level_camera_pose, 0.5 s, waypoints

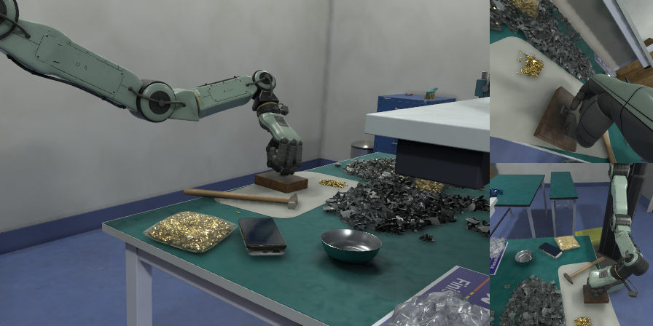R 108 333 1349, -13 99 -10, 61 0 -79, 0, tips 22 43 128, 24 71 131, 8 52 89, -14 49 79. Camera 370, 1 22 98, 100 -4 0
R527583587487599490561500421000t500500500i500500500m500500500r500500500

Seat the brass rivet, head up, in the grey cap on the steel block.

R528575581485598488561500421000t500503499i500496498m499500500r501500499
